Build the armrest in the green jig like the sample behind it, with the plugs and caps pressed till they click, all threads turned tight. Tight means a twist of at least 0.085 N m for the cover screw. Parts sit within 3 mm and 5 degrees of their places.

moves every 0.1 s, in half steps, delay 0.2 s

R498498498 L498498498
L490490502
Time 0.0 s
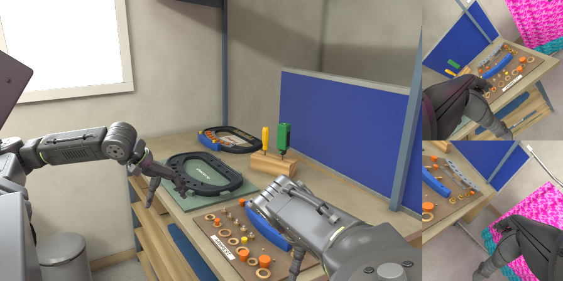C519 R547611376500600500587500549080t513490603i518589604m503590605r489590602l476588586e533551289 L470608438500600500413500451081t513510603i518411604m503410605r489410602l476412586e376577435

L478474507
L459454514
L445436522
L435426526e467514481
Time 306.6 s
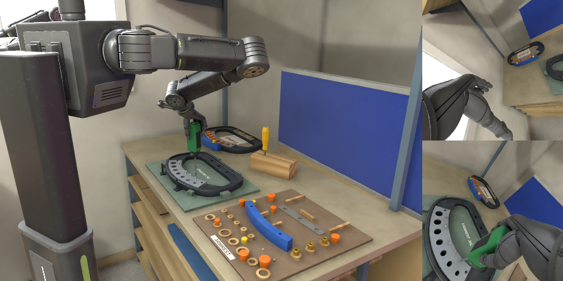C519 R483599542501600501555499584036t513512605i518560605m504560605r490561602l477555592e529524486 L371532606501600501446501416081t513510603i518411604m503410605r489410602l476412586e300519549

R500500496
R500504496
R500510496
R500514496
hold
R502510496
Rt502539486i499478493
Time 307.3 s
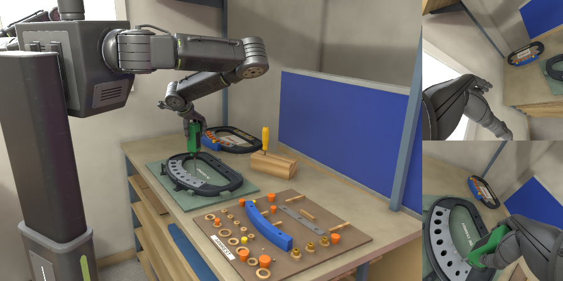C519 R482599542501600502555498584035t513512605i518560605m504560605r490560602l477555592e529524486 L370532606501600501446501416081t513510603i518411604m503410605r489410602l476412586e300519549

R504508496
hold
R502508496
hold
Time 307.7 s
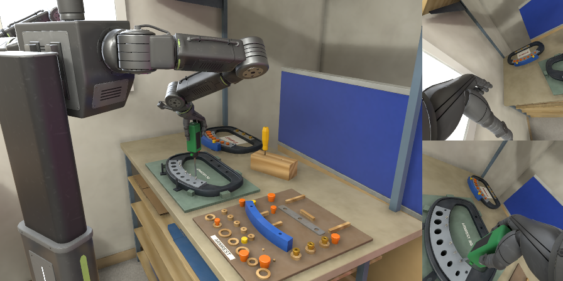C519 R483600542501600501555498584036t513512605i518560605m504560605r490561602l477555592e529524486 L371532606501600500446501416081t513510603i518411604m503410605r489410602l476412586e300519549

hold
hold
hold
R502508496
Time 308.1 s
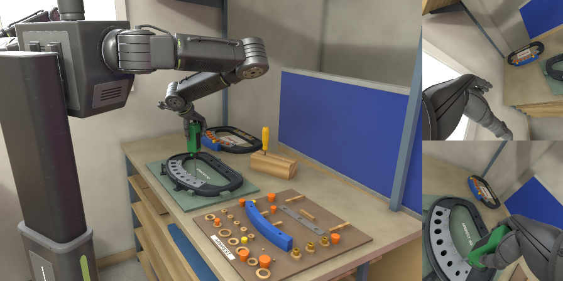C519 R483600542501600501555498584036t513512605i518560605m504560605r490561602l477555592e529525486 L371532606501600501446501416081t513510603i518411604m503410605r489410602l476412586e300519549

hold
R500508496
hold
hold
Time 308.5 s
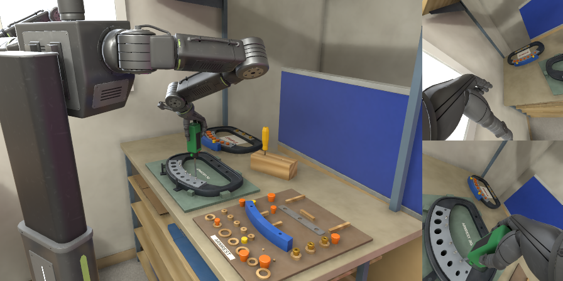C519 R483600542501600501555498584036t513512605i518560605m504560605r490561602l477555592e529525486 L371532606501600501446501416081t513510603i518411604m503410605r489410602l476412586e300519549

R502508496
hold
R502508496
hold
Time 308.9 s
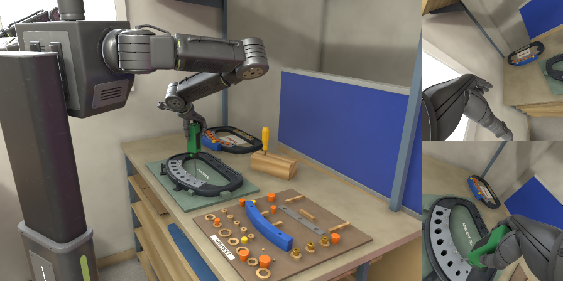C519 R483600542501600501555498584036t513512605i518560605m504560605r490561602l477555592e529525486 L371532606501600501446501416081t513510603i518411604m503410605r489410602l476412586e300519549

hold
R502508496
hold
R502508496
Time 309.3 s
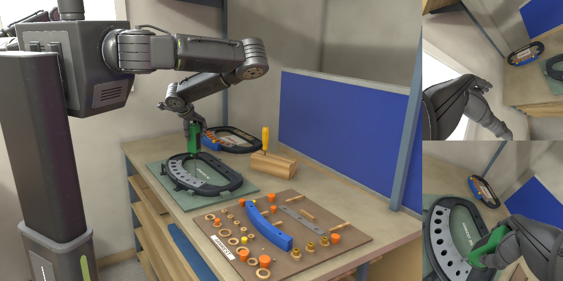C519 R483600542501600501555498584036t513512605i518560605m504560605r490561602l477555592e529525486 L371532606501600501446501416081t513510603i518411604m503410605r489410602l476412586e300519549

hold
Rt501539486i499478492
R502508496
hold
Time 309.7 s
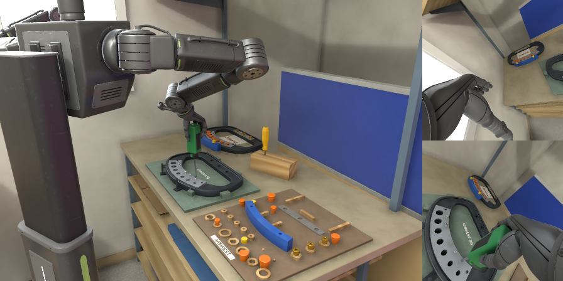C519 R483601542501600501554498584036t513512604i518560605m504560605r490561602l477555592e529525486 L371532606501600501446501416081t513510603i518411604m503410605r489410602l476412586e300519549

R502508496
hold
R500508496
hold
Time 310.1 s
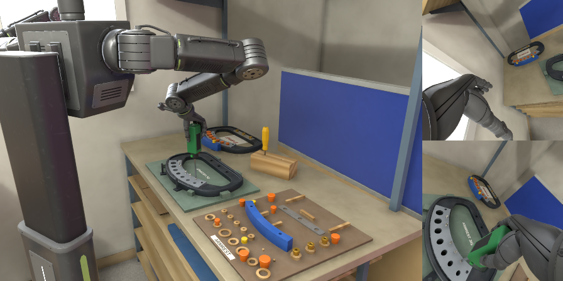C519 R483601542501600501554498584036t512512604i518560605m504560605r490561602l477555592e529525486 L371532606501600501446501416081t513510603i518411604m503410605r489410602l476412586e300519549

hold
R502508496
hold
R502508496
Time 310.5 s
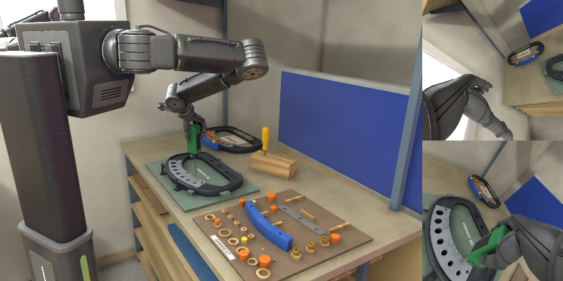C519 R482601542501600501554498584036t512512604i518560605m504560605r490561602l477555592e529525486 L371532606501600501446501416081t513510603i518411604m503410605r489410602l476412586e300519549

R502510496
hold
R502508496
hold
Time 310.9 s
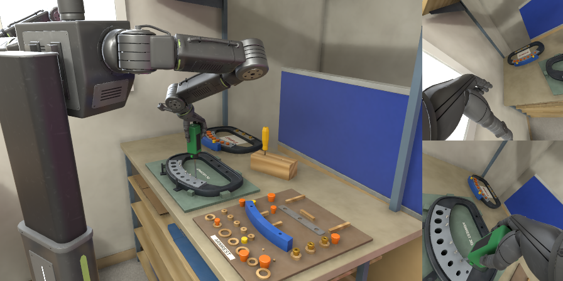C519 R483601542501600501554498584036t512512604i518560605m504560605r490561602l477555592e529526486 L371532606501600501446501416081t513510603i518411604m503410605r489410602l476412586e300519549

hold
R500508496t504540486
hold
R500508496
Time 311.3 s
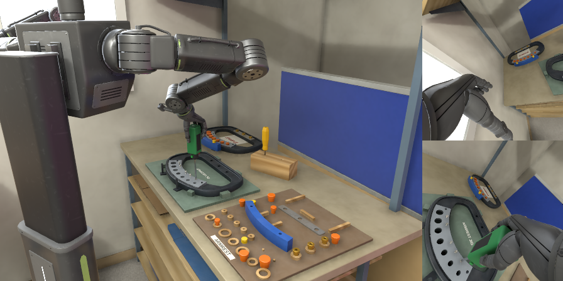C519 R483602542501600501555498584036t512512604i518560605m504560605r490561602l477555592e529526486 L371532606501600501446501416081t513510603i518411604m503410605r489410602l476412586e300519549

R502508496
hold
hold
hold
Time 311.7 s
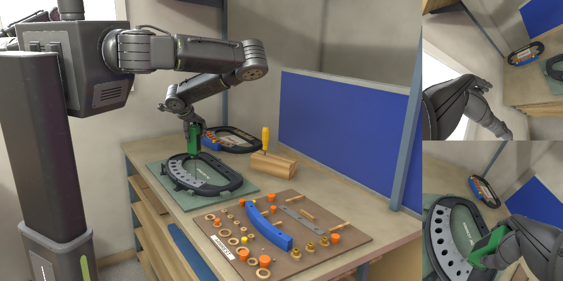C519 R482602542501600501554498584036t510512604i519559605m504561605r490562602l477555592e528526486 L371532606501600501446501416081t513510603i518411604m503410605r489410602l476412586e300519549

Rt508540486i498480493
Rt511540486
R504510496t514540486r500492498
hold
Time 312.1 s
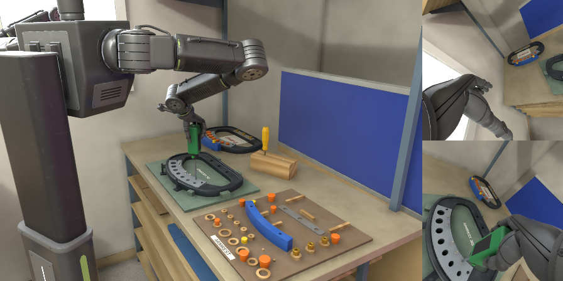C519 R482602542501600502553498585035t504512603i519558605m505562606r490565603l477555592e529526485 L371532606501600501446501416081t513510603i518411604m503410605r489410602l476412586e300519549

R506510494498504500500t518540487m499485495
Rt519540486r500492498
hold
Rt520540486m498485495
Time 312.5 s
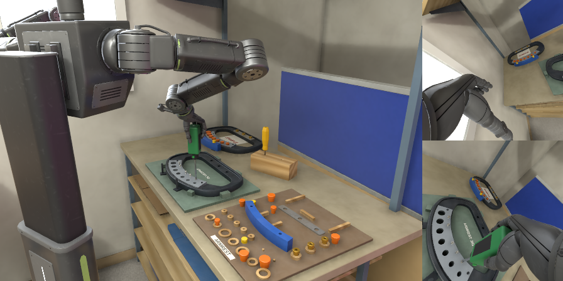C519 R482602542500600502552498585035t505512604i519558605m505562606r490565602l477555592e529526485 L371532606501600501446501416081t513510603i518411604m503410605r489410602l476412586e300519549

hold
Rt521541485
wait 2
R502506496498494500500t521538487i497482494m499486495r500493499
R502504494498482500500t521533490i497485495m498488496r500494499
R502500494500472500500t519529493i498487497m498489497r500495499
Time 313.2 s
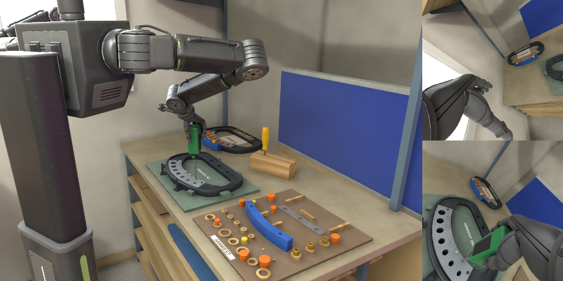C519 R482602542500600502552498585035t506512604i519558605m505562606r490565602l477555592e529526485 L371532606501600501446501416081t513510603i518411604m503410605r489410602l476412586e300519549

R502498494500466500500t517526494i499488497m499490497
R502496494500464500500t515524495i499489497
R500498494500462500500t512522496m500491498r500497500e511496464
R500498496500462500500t510521497i499489498
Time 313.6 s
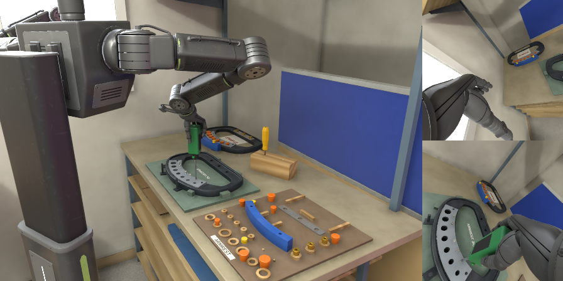C519 R483602542500600501535499594037t512511604i517560605m503562605r489563602l477555592e531523481 L371532606501600501446501416081t513510603i518411604m503410605r489410602l476412586e300519549

R498498496500464500500t508520497m500492498
R500496496500470500500t506519497m500493498
R500494496500476500500t503518497r500499500
R500492496500482502500t501517497m500494498
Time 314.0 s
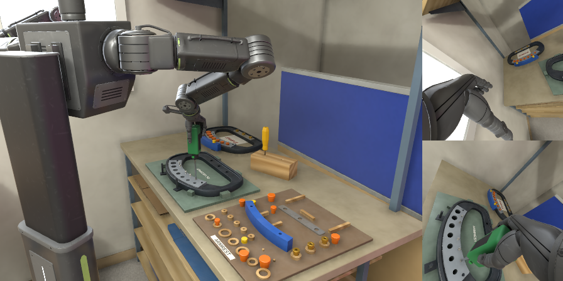C519 R482601542500600501515499599036t518512605i517562606m503560605r489561602l477555592e532522476 L371532606501600501446501416081t513510603i518411604m503410605r489410602l476412586e300519549

R500488496500486502500e505494482
R498484498500486502500t498517497r500499500e505496482
R498484496500488500500t497517497e503498486
R500488498t496516497e505500486
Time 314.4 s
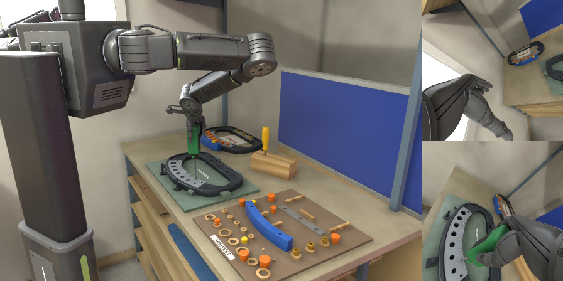C519 R483601541500600501507499600036t519512605i516562606m502560605r489560602l477555592e533521474 L371532606501600500446501416081t513510603i518411604m503410605r489410602l476412586e300519549

Rt496516497r500499500e502498494
Rt496517497m501494498
hold
hold
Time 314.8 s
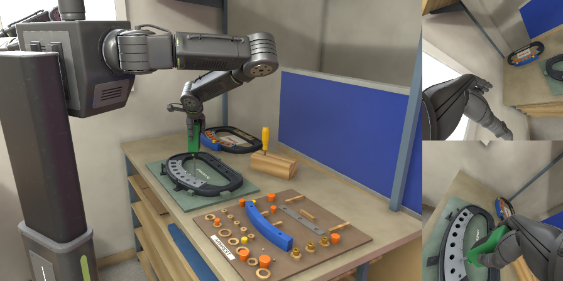C519 R482599541499600501503499600036t516511605i516561606m502560605r489560602l477555592e533521473 L371532606501600501446501416081t513510603i518411604m503410605r489410602l476412586e300519549

hold
R486482509t498527493i501484495m501491497r501497500
R475470523500502500500t500539487i500478493m501488496r501496499
R465468535t500540486i500477492r501495499
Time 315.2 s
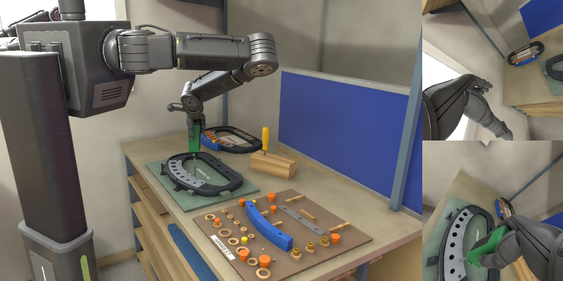C519 R482599542499600501503499600037t515511605i516561606m503560605r489560602l477555592e533521473 L371532606501600501446501416081t513510603i518411604m503410605r489410602l476412586e300519549

R465478537500504500500t501541485i500477492m501486495l500499500
R473488527r500495499
R483494515
hold
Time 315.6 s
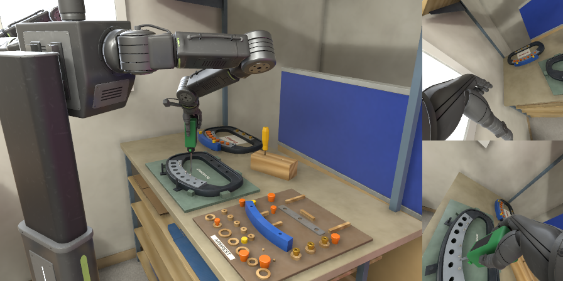C519 R478595547500600500504500600035t514512605i517560605m503560605r490560602l477555592e531520480 L371532606501600501446501416081t513510603i518411604m503410605r489410602l476412586e300519549

hold
hold
hold
R506504498
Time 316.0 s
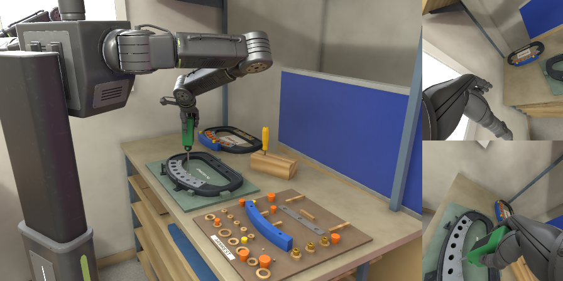C519 R476595548499600501505499600035t513512605i518560605m504560605r490560602l477554592e530520482 L371532606501600501446501416081t513510603i518411604m503410605r489410602l476412586e300519549

R512510496
R512514496
R510514496
R506512496
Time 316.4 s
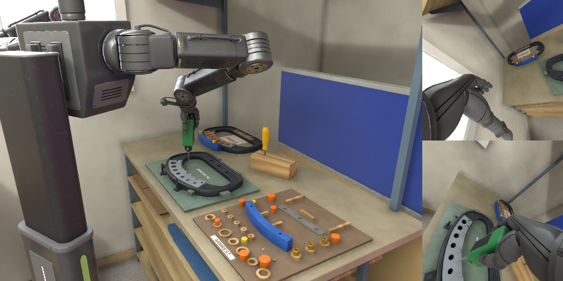C519 R477596548499600501505499600035t513512605i518560605m504560605r490560602l477554592e531521481 L371532606501600500446501416081t513510603i518411604m503410605r489410602l476412586e300519549

R502512496
hold
hold
hold
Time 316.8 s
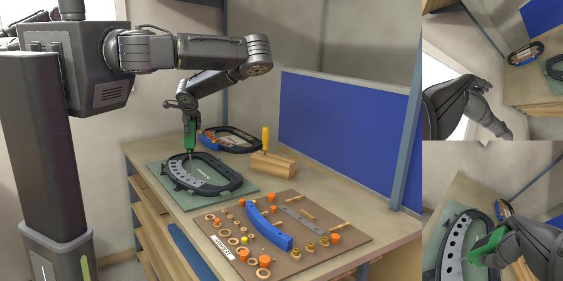C519 R478599548499600501505499600035t513512605i518560605m504560605r490560602l477554592e531523481 L371532606501600501446501416081t513510603i518411604m503410605r489410602l476412586e300519549

hold
R500498498
R500502498
R500508498
R500512496
R500514496
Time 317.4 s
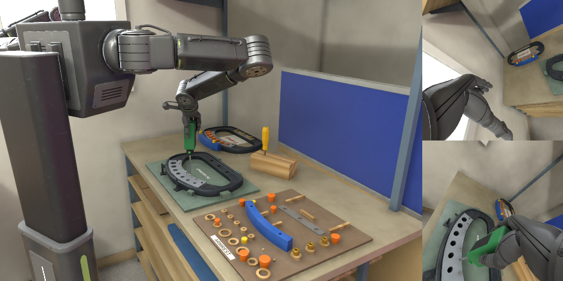C519 R478599548499600501505499600035t513512605i518560605m504560605r490560602l477554592e531523481 L371532606501600501446501416081t513510603i518411604m503410605r489410602l476412586e300519549

R502512496
R502510496
hold
R502508496
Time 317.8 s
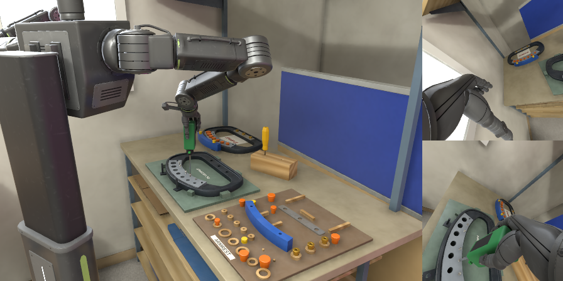C519 R478599548500600501505499600035t513512605i518560605m504560605r490560602l477554592e531523481 L371532606501600501446501416081t513510603i518411604m503410605r489410602l476412586e300519549

R502508496
hold
hold
R500508496
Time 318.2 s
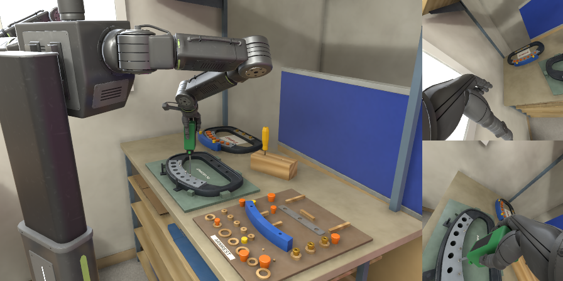C519 R478600548500600501505499600035t513512605i518560605m504560605r490560602l477554592e531523481 L371532606501600501446501416081t513510603i518411604m503410605r489410602l476412586e300519549

hold
R500508496
R502508496t500541485
R502510496
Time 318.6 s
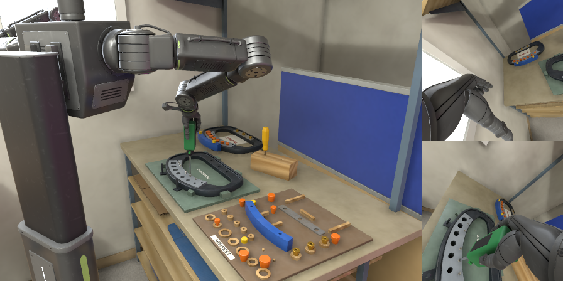C519 R478600548500600501505499600035t513512605i518560605m504560605r490560602l477554592e530524481 L371532606501600501446501416081t513510603i518411604m503410605r489410602l476412586e300519549

hold
hold
hold
Rt503541485
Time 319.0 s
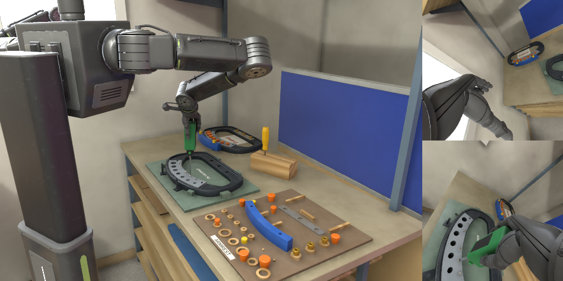C519 R478600548500600501505499600035t511512604i518559605m504560605r490561602l477554592e530524481 L371532606501600501446501416081t513510603i518411604m503410605r489410602l476412586e300519549

hold
R500508496
hold
R500510496
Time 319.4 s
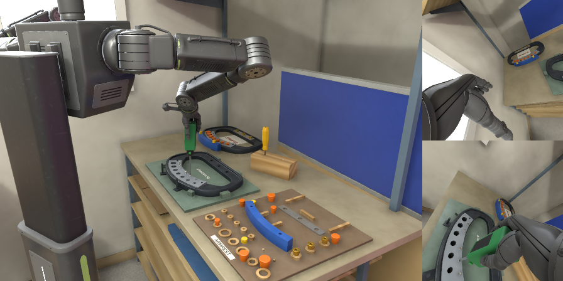C519 R478600548500600501505499600035t511511604i518559605m504560605r490561602l477554592e530524481 L371532606501600501446501416081t513510603i518411604m503410605r489410602l476412586e300519549

Rt504541485
hold
hold
hold
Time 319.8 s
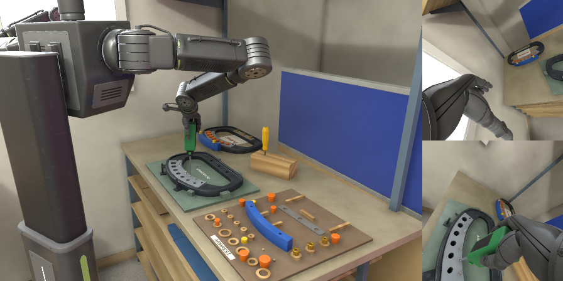C519 R478601548500600501505499600035t511511604i518559605m504560605r490561602l477554592e530524481 L371532606501600501446501416081t513510603i518411604m503410605r489410602l476412586e300519549

hold
hold
R500508494
Rt505541485r500494498
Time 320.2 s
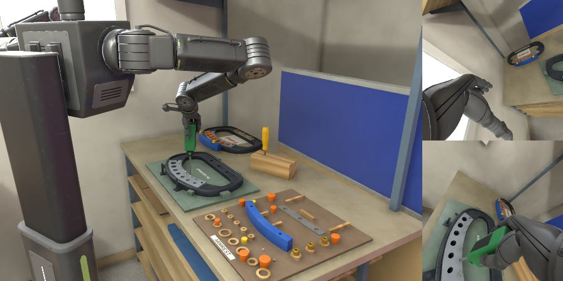C519 R478601548500600501505499600035t511511605i518559605m504560605r490561602l477554592e530524481 L371532606501600501446501416081t513510603i518411604m503410605r489410602l476412586e300519549

R500510494
hold
R502508496
hold
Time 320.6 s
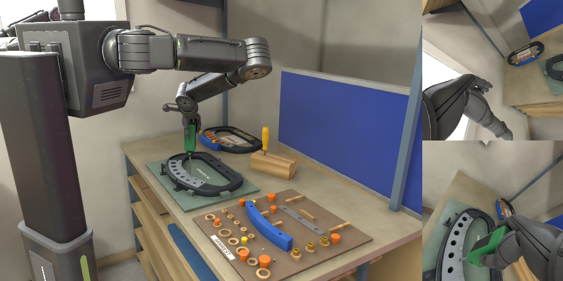C519 R478601548500600501505499600035t513511605i518560605m504560605r489560601l477554592e530524481 L371532606501600501446501416081t513510603i518411604m503410605r489410602l476412586e300519549

R502508496
hold
R500510496
hold
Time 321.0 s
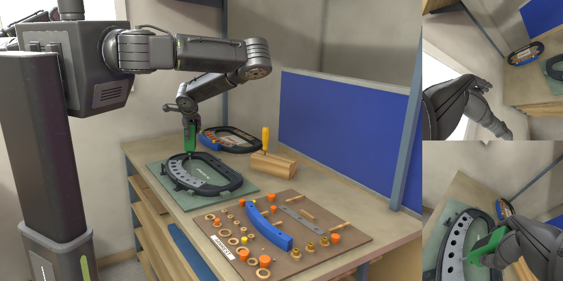C519 R478601548500600501505499600035t513511605i518560605m504560605r489560601l477554592e530525481 L371532606501600501446501416081t513510603i518411604m503410605r489410602l476412586e300519549

R500508496
hold
hold
R502508498
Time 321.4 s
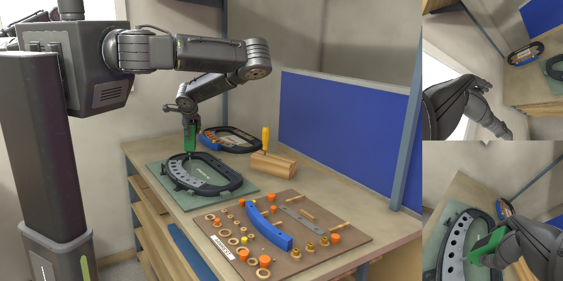C519 R478602548500600501505499600035t513511605i518560605m504560605r489560601l477554592e530525481 L371532606501600501446501416081t513510603i518411604m503410605r489410602l476412586e300519549

hold
R502508496
hold
Rr500495499
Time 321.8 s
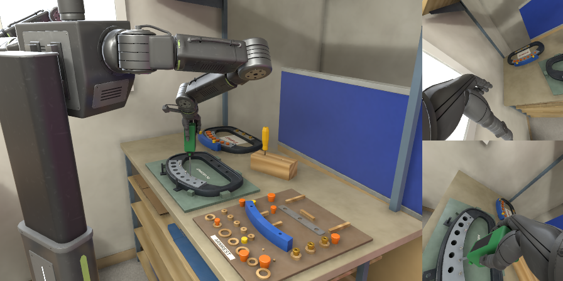C519 R478602548499600501504499600036t512511604i518559605m504560605r490561601l477554592e530525481 L371532606501600501446501416081t513510603i518411604m503410605r489410602l476412586e300519549

hold
R504510496t511542485i498480493
Rt515541486
hold
